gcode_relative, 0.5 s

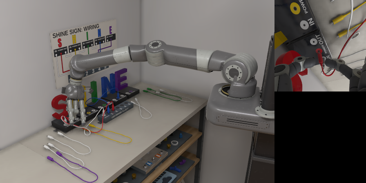R 862 58 73, 16 17 -97, -72 69 0, 23, tips 0 -24 158, 30 124 158, 0 22 160, -30 125 156. Base. Camera 57 1248 804, 31 -86 -40, -94 -34 -1

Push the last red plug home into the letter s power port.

G91 G1 X2.4 Y7.4 Z-1.3 A-7.5 B-2.4 C3.7 S22.8
